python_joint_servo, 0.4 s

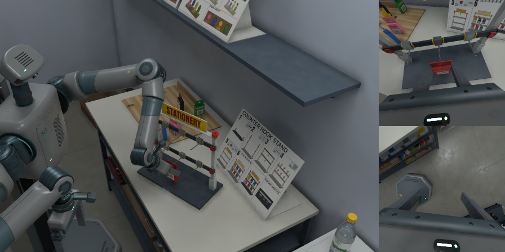R joints 102 83 -78 137 -70 105 -123, 353 -409 1014, 0 0 -100, 0 -100 0, 128. L joints 109 1 -129 108 -96 86 -18, 575 103 855, 34 55 -76, 85 -52 0, 55. Torso joints 635. Base. Camera 800 -1083 1999, -10 80 -60, 99 12 0
right.servo_j([1.786, 1.450, -1.353, 2.400, -1.228, 1.838, -2.142])
right.gripper.move(0.128)
left.servo_j([1.905, 0.019, -2.247, 1.888, -1.677, 1.507, -0.318])
left.gripper.move(0.055)
torso.move(0.635)
base.move(0.000, 0.000, 0.000)

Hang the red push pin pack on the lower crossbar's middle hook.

left.servo_j([1.901, 0.067, -2.272, 1.886, -1.714, 1.491, -0.353])
left.gripper.move(0.053)
